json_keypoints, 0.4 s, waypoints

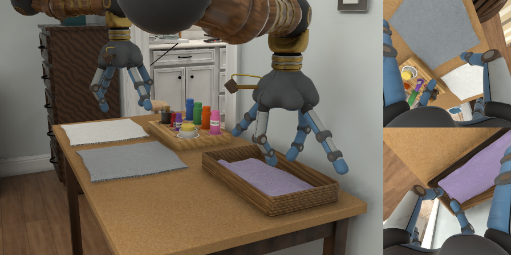R 680 -288 110, 0 0 -100, 98 17 0, 32, tips 0 -26 179, 146 0 158, 0 26 179, -146 0 158. L 480 204 143, 0 0 -100, -98 -19 0, 95, tips 0 57 179, 146 0 157, 0 -57 179, -144 0 159. Base. Camera 162 -975 408, 40 88 -27, 91 -41 0
{"right": {"points": [680.5, -287.2, 230.1, 654.3, -292.2, 110.2, 705.9, -283.1, 110.0], "thumb": [0.0, -26.3, 179.3], "index": [145.6, -0.1, 158.0], "middle": [-0.3, 25.7, 179.1], "ring": [-145.7, 0.3, 157.7]}, "left": {"points": [479.9, 203.9, 262.9, 424.2, 193.0, 142.7, 536.8, 214.4, 143.1], "thumb": [0.0, 57.0, 179.3], "index": [146.1, -0.2, 157.4], "middle": [0.3, -57.3, 178.8], "ring": [-144.1, -0.1, 159.4]}, "base": [0.0, 0.0, 0.000]}

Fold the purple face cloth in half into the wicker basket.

{"right": {"points": [680.6, -287.5, 230.0, 654.5, -292.5, 110.1, 706.1, -283.3, 109.9], "thumb": [0.0, -26.0, 179.4], "index": [146.2, 0.0, 157.6], "middle": [-0.3, 25.9, 179.1], "ring": [-145.5, 0.3, 157.7]}, "left": {"points": [467.5, 214.1, 262.6, 410.9, 203.3, 142.7, 523.7, 224.7, 142.5], "thumb": [0.0, 56.3, 179.2], "middle": [0.3, -56.8, 178.7], "ring": [-146.6, 0.0, 156.9]}, "base": [0.0, -0.1, 0.000]}
